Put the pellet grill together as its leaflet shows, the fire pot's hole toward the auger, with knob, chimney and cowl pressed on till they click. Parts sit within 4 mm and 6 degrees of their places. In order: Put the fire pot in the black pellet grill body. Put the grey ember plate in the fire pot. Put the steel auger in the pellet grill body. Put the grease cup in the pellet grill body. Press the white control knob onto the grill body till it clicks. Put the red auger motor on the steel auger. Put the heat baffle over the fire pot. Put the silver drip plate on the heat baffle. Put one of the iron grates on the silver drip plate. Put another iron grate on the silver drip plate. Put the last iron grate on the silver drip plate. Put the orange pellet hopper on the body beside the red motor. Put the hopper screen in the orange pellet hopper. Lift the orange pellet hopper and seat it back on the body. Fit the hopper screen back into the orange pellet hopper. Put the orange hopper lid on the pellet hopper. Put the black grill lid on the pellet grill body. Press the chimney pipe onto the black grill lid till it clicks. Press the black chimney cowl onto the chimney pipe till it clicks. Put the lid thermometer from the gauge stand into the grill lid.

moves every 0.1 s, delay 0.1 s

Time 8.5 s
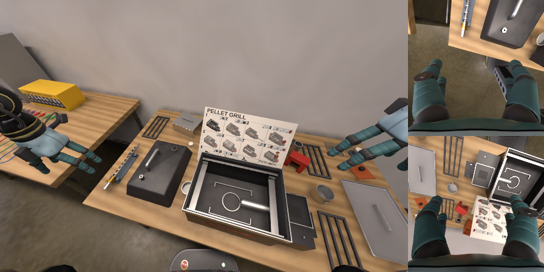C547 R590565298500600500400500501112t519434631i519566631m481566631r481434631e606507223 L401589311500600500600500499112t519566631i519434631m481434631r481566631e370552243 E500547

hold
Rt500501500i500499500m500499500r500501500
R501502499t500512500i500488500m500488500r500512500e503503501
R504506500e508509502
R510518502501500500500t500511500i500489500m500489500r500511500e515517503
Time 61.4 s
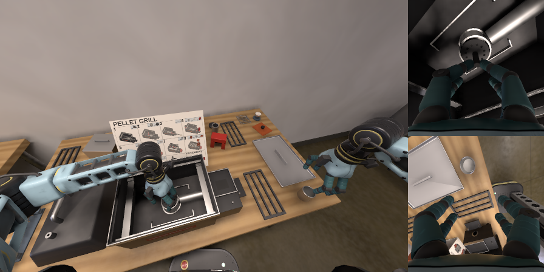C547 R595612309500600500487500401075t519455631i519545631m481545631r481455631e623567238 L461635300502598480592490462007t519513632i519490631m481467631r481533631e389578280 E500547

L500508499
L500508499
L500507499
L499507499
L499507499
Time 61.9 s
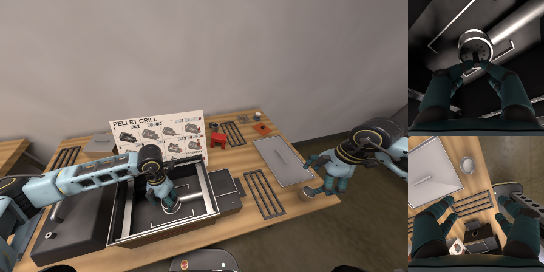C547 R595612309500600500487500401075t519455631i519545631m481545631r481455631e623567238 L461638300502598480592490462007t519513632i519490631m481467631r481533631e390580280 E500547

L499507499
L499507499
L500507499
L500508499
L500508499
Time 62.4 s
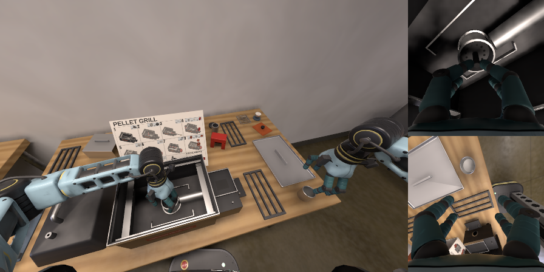C547 R595612309500600500487500401075t519455631i519545631m481545631r481455631e623567238 L461641300502598480592490462007t519513632i519490631m481467631r481533631e390581280 E500547

L499507499
L499507499
L499507499
L499507499
L500507499
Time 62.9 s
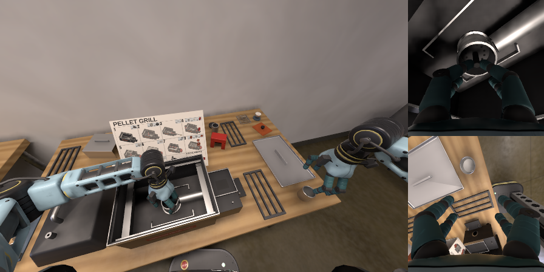C547 R595612309500600500487500401075t519455631i519545631m481545631r481455631e623567238 L461644300502598480592490462007t519513632i519490631m481467631r481533631e390582279 E500547

L500507499
L500508499
L499506499
L499504499
hold
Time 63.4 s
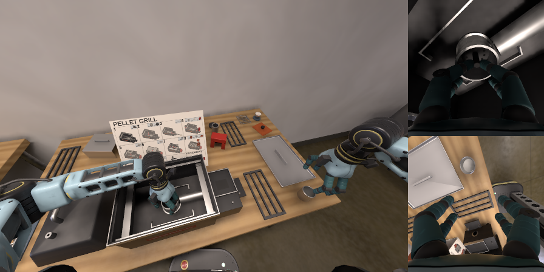C547 R595612309500600500487500401075t519455631i519545631m481545631r481455631e623567238 L461647300502598480592490462007t519513632i519490630m481467631r481533631e391583279 E500547

Lt500497499i500499501
Lt500495499i500498502
Lt500493498i500498502
Lt500492498
Lt500503498i500497500
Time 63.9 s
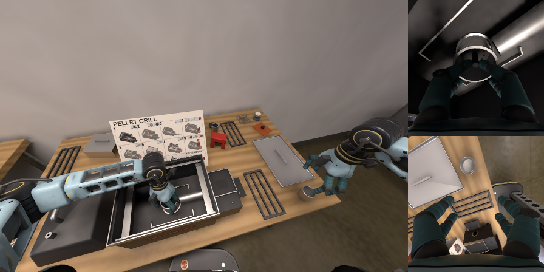C547 R595612309500600500487500401075t519455631i519545631m481545631r481455631e623567238 L461647300502598480592490462008t519511631i519487633m481467631r481533631e391583279 E500547

Lt500510499
Lt500514498i500499498
Lt500516500i500498498
Lt500512501i500496499
Lt500507504i500492502
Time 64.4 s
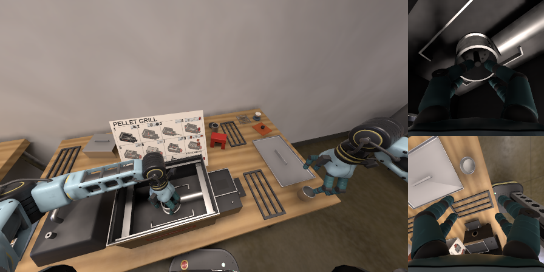C547 R595612309500600500487500401075t519455631i519545631m481545631r481455631e623567238 L461647300502598480592490462016t519523629i519491629m481467631r481533631e391583279 E500547

hold
L500501499
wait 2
L500501499t500494499i500493502m500506500r500494500
L500498499m500512500r500488500
L500489499t500495499m500512500r500488500
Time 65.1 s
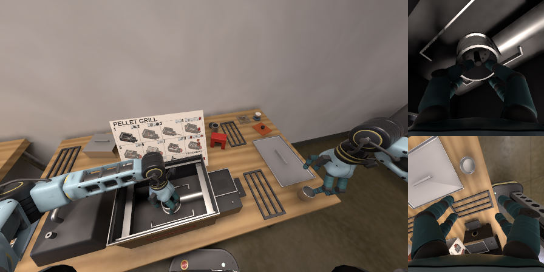C547 R595612309500600500487500401075t519455631i519545631m481545631r481455631e623567238 L461647300503598481592490462016t518521632i519488630m481469631r481531631e391582279 E500547

L499476499i500496501m500506500r500494500
L499457499t500489496i500512495m500514495r500486495
L499440499t500481491i500526486m500526488r500474488
L500426499t500502501i500496501m500503501r500497501
L498419499m500494504r500506504
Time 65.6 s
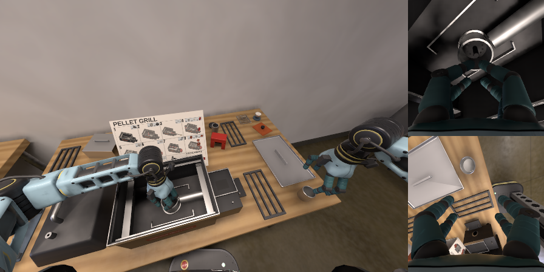C547 R595612309500600500487500401075t519455631i519545631m481545631r481455631e623567238 L461634300503598481592490462000t518507627i519496626m481493626r481507626e389577281 E500547

L494421499500496500500
L486429498500492501500t500504501
L472447497500483501500
L458466496500474501500r500501500
L444485496501464501500
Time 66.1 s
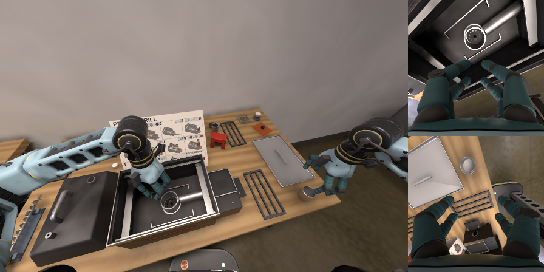C547 R595612309499600500487500401075t519455631i519545631m481545631r481455631e623567238 L456607300504598482595491471018t518517631i519483631m481483631r481517631e383567279 E500547

L434499495501458501500
L428507495502454502500
L426511494501452502500
L425512495502452503500
L425512495502452503500
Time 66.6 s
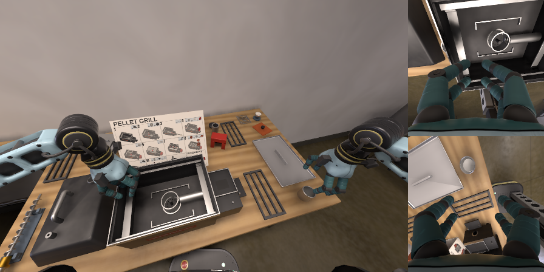C547 R595612309500600500487500401075t519455631i519545631m481545631r481455631e623567238 L432608299512599488596491526019t518517631i519482631m481482631r481518631e370553250 E500547

L425512495502452503500
L425511496501451503500e506465446
L425512495501451503500e509473456
L425512495501451504500e509480464
L426513494500452504500
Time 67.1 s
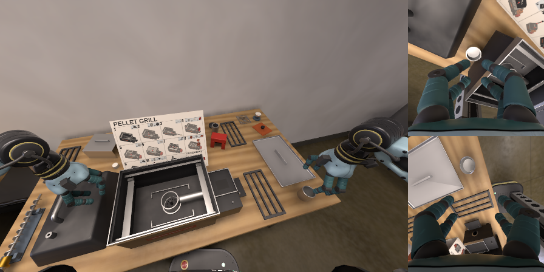C547 R595612309500600500487500401075t519455631i519545631m481545631r481455631e623567238 L404613299514599498562493578019t518517631i519482631m481482631r481518631e372540229 E500547

L428512493500452504500
L432512491499452503500
L436512487499451503500
L441513483499451503500
L445513480499451504500
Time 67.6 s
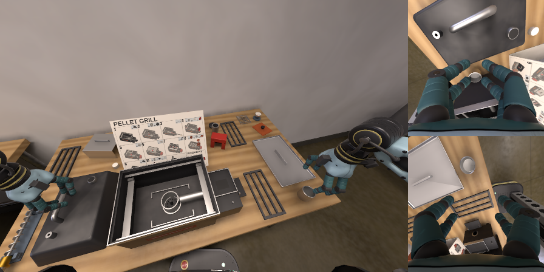C547 R595612309500600500487500401075t519455631i519545631m481545631r481455631e624567238 L378618297510599504503495600019t518517631i519482631m481482631r481518631e374535222 E500547

L448513478498452503500e504495491
L449512477498452503500
L450512477498452502500
L451512476497451502500
L451512476497451502500
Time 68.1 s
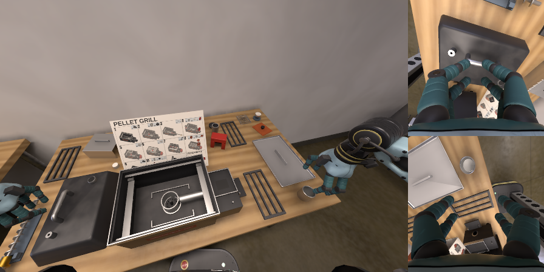C547 R595612309500600500487500401075t519455631i519545631m481545631r481455631e624567238 L358623289504600506443497582019t518517631i519482631m481482631r481518631e375533220 E500547

L451513476497451502500
L451513477497452501500
L451513477497452501500e495509508
L451513477497452500500
L452514477498453500500
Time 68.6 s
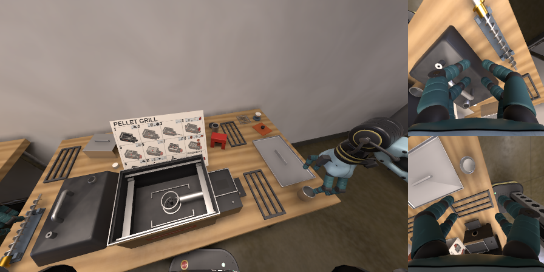C547 R595612309500600500487500401075t519455631i519545631m481545631r481455631e624567238 L339628281500600503405499532019t518517631i519482631m481482631r481518631e374535223 E500547

L457520479498457500500
L463527482498463500500
L473533486498473501500
L482535491499482501500
L490529495
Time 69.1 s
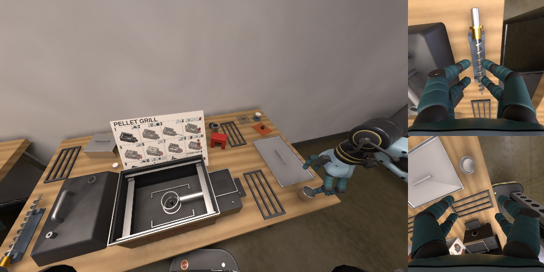C547 R595612309500600500487500401075t519455631i519545631m481545631r481455631e624567238 L324637274500600500402500482019t518517631i519482631m481482631r481518631e371542230 E500547

L496520498
L499511498
hold
hold
L501500500500500500500
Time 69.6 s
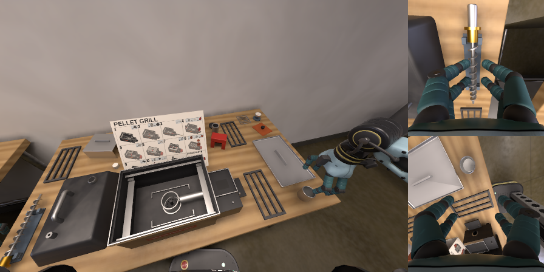C547 R595612309500600500487500401075t519455631i519545631m481545631r481455631e624567238 L322644273500600500403500476019t518517631i519482631m481482631r481518631e371545233 E500547

hold
hold
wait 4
L502499499
hold
hold
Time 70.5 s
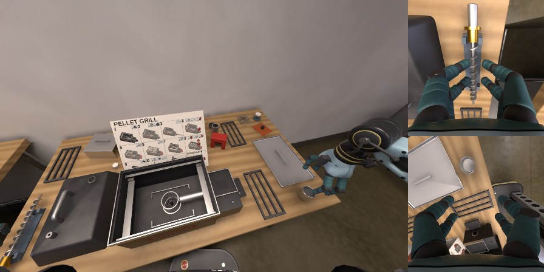C547 R595612309500600500487500401075t519455631i519545631m481545631r481455631e624567238 L322644273500600500403500476019t518517631i519482631m481482631r481518631e371545233 E500547

hold
hold
L501501499t500507500i500493500m500493500r500507500
L502503499
L504508500
L506515501
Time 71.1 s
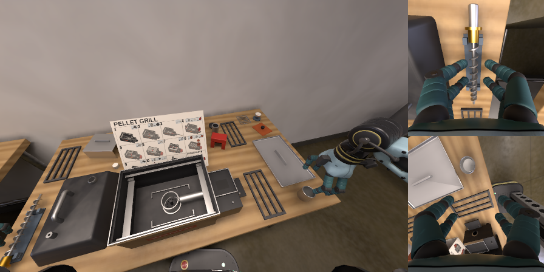C547 R595612309500600500487500401075t519455631i519545631m481545631r481455631e624567238 L323645273500600500403500476031t518524631i519477631m481476631r481524631e371545233 E500547

L506523501
L504530500
L502532499
L501531499
L501523500
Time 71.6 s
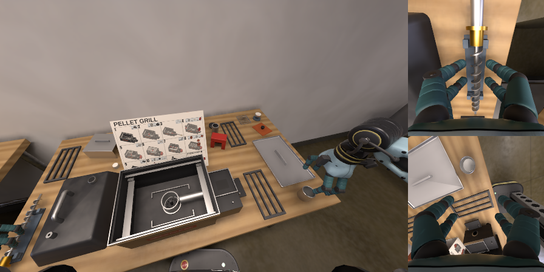C547 R595612309500600500487500401075t519455631i519545631m481545631r481455631e624567238 L324655274500600500403500476033t518524631i519476631m481475631r481525631e370550237 E500547

L501515499
hold
hold
hold
hold
Lt500495500i500505500m500506500r500495500
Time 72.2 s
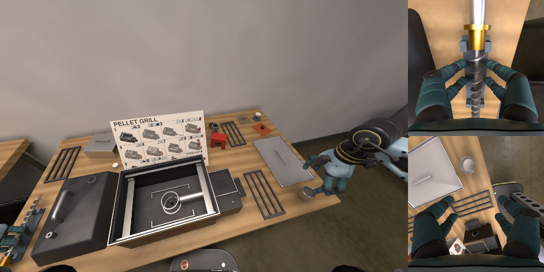C547 R595612309500600500487500401075t519455631i519545631m481545631r481455631e624567238 L324659273500600500403500476033t518524631i519476631m481475631r481525631e370553240 E500547

hold
Lt500495500i500505500m500506500r500495500
Lt500495500i500505500m500506500r500495500
Lt500499500i500505500m500506500r500495500
Lt500501500i500505500m500501500r500499500
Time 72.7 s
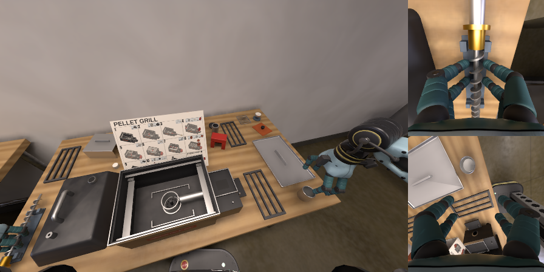C547 R595612309500600500487500401075t519455631i519545631m481545631r481455631e624567238 L324659274500600500403500476021t518520631i519482632m481482632r481519632e370553240 E500547

Lt500495498i500506498m500507497r500494498
Lt500488496i500514494m500516493r500484494
Lt500483494i500522490m500524489r500475489
Lt500483493i500523489m500525488r500475488
hold
L501498499r500476489
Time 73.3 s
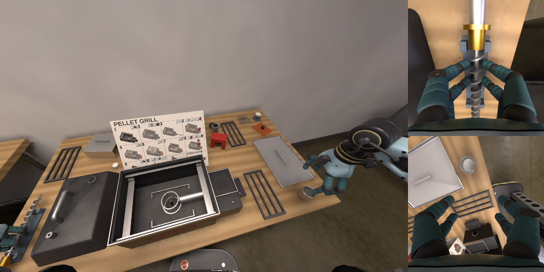C547 R595612309500600500487500401075t519455631i519545631m481545631r481455631e624567238 L324659273500600500403500476017t518517630i519483631m481483631r481517631e370553240 E500547

L501495499
L500485499t500485494
L500472499
L501452499
L501434500e506468468
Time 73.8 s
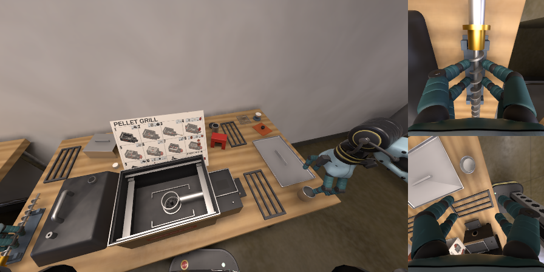C547 R595612309500600500487500401075t519455631i519545631m481545631r481455631e624567238 L324653273500600500403500476017t518517630i519483631m481483631r481517631e370549236 E500547

L501419499e509466463
L501411499
L501408499
L501409499
L501418499
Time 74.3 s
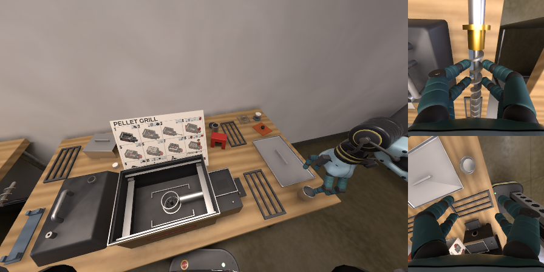C547 R595612309500600500487500401075t519455631i519545631m481545631r481455631e624567239 L324621274499600500403499476017t518517630i519483631m481483631r481517631e374535224 E500547

L501431499
L502451499
L501468500
L501483500
hold
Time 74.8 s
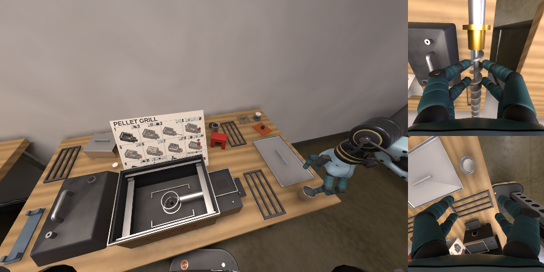C547 R595612309500600500487500401075t519455631i519545631m481545631r481455631e624567238 L324603274500600500403500476017t518517630i519483631m481483631r481517631e376530221 E500547

L501496499
hold
hold
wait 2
B501494497
B503485492
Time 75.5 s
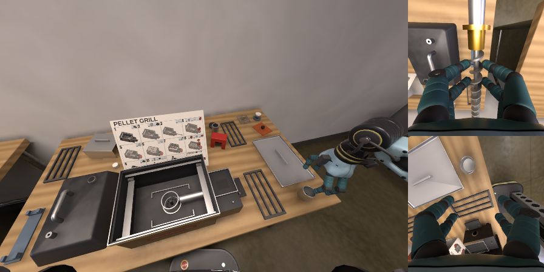C547 R596612309500600500487500401075t519455631i519545631m481545631r481455631e625567239 L324603274500600500403500476017t518517630i519483631m481483631r481517631e377530221 E500547

B504473486
B506462481
B507451476
B508444472
B508438468
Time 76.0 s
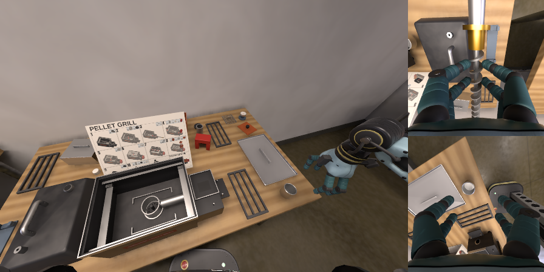C547 R596612309500600500486500401075t519455631i519545631m481545631r481455631e624567238 L325602274500600500403500476017t518517630i519483631m481483631r481517631e377529220 E500547

B509433466
B510430465
B510430465
B509433466
B508436467
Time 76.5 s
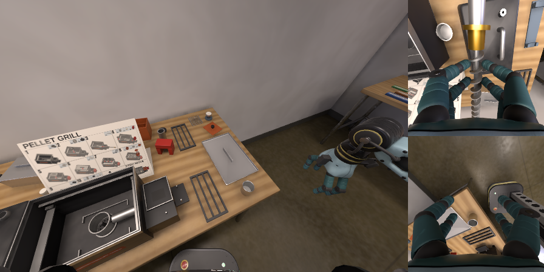C547 R595612309500600500487500401075t519455631i519545631m481545631r481455631e623567238 L324602273500600499403500476017t518517630i519483631m481483631r481517631e376530220 E500547

L499499498501500500500 B508442470
B508449474
B506459479
B505469484
B503480490
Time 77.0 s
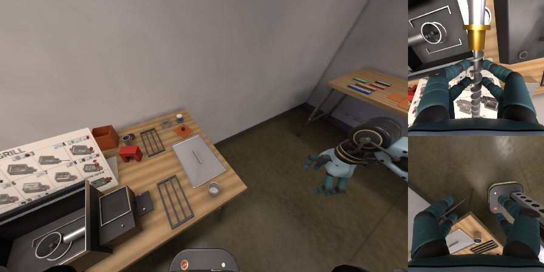C547 R595612309499600500487500401075t519455631i519545631m481545631r481455631e622567238 L324602274500600500403500476017t518517630i519483631m481483631r481517631e375530220 E500547

B502491496
hold
Li500524488
hold
hold
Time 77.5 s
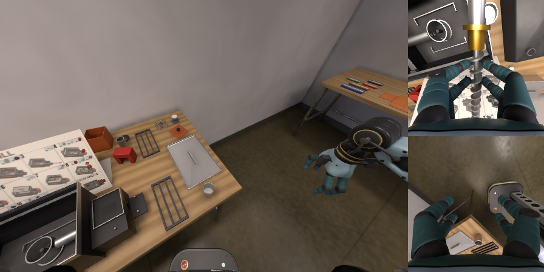C547 R596612309500600500487500401075t519455631i519545631m481545631r481455631e624567238 L324603274500600500403500476017t518517630i519483631m481483631r481517631e377530221 E500547

hold
hold
hold
hold
L501496499
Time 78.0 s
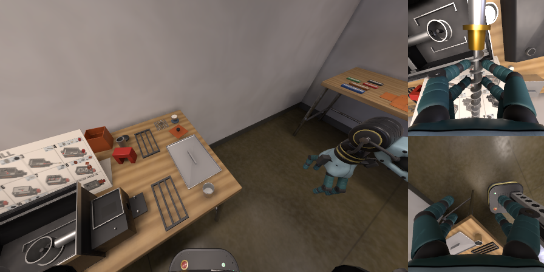C547 R595612309500600500487500401075t519455631i519545631m481545631r481455631e624567238 L324603274500600500403500476017t518517630i519483631m481483631r481517631e377530220 E500547

L502492499500501500500
L507486501500505500500
L513482503500510500500
L523481508501519500500
L533484512501528500500
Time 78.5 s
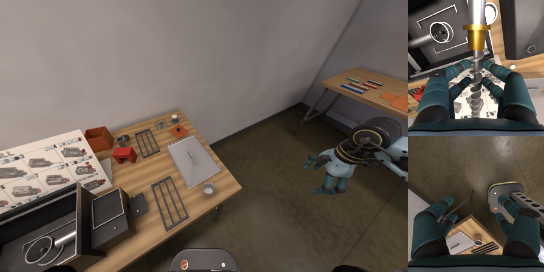C547 R595612309500600500487500401075t519455631i519545631m481545631r481455631e624567238 L327599275500600500401500484017t518517630i519483631m481483631r481517631e378528219 E500547

L543490516501538500500
L550497518500544500500
L555501520500548500500
L556504520500549499500e502503492
L557505521501550499500
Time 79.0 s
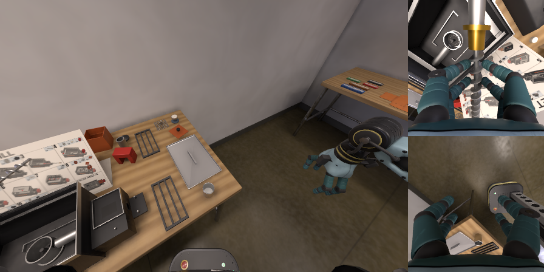C547 R595612309500600500487500401075t519455631i519545631m481545631r481455631e624567238 L345597282499600500408499538017t518517630i519483631m481483631r481517631e380526215 E500547

L557505521501550499500
L557505521501551499500
L557505520500550499500
L557505521500550499500
L557505521500550499500
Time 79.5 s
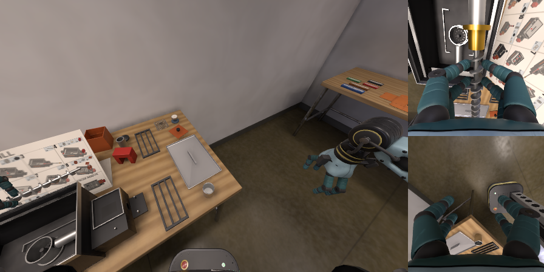C547 R595612309500600500487500401075t519455631i519545631m481545631r481455631e624567238 L364600289499600500445500583017t518517630i519483631m481483631r481517631e379528215 E500547

L557505521500550499500e489514515
L557505521501550499500
L557505521501550499500t500486495
L556506520500550499500
L556508520500550499500
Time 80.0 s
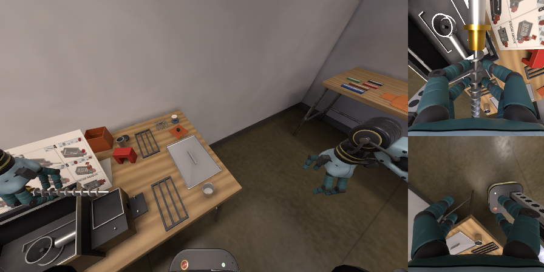C547 R595612309500600500487500401075t519455631i519545631m481545631r481455631e624567238 L387602298499600500514500599017t518517631i519484631m481483631r481517631e374534224 E500547

L556510520500550499500
L556513521500550499500
L557515521500550499500
L557516521500550499500
L557517520500550499500
